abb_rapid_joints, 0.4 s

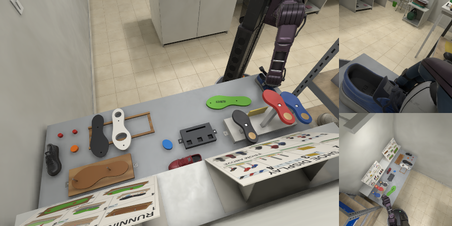R joints -20 120 -54 104 5 53 51, 185 -396 828, -31 16 -94, 45 89 0, 38, tips 13 10 105, 18 59 105, 3 62 106, -11 66 102, -23 67 92. Torso joints 603. Base. Camera 221 -1279 1640, -37 39 -84, 77 63 -4
MoveAbsJ [-20.1,119.7,-54.0,104.3,4.8,53.0,50.9], vmax, fine, tool0;
g_MoveTo 37.7;
Set_thumb [13.0,10.1,104.7];
Set_index [17.6,58.7,105.4];
Set_middle [3.4,62.1,105.8];
Set_ring [-10.5,65.7,102.1];
Set_little [-22.8,66.6,91.8];
Set_torso [602.5];
Set_base [0.0,0.0,0.0];

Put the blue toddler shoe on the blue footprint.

g_MoveTo 20.9;
Set_thumb [13.1,17.1,103.7];
Set_index [17.7,55.4,104.4];
Set_middle [3.4,59.3,104.8];
Set_ring [-10.5,64.7,102.1];
Set_little [-22.7,67.1,91.7];
Set_base [-0.1,0.0,0.0];
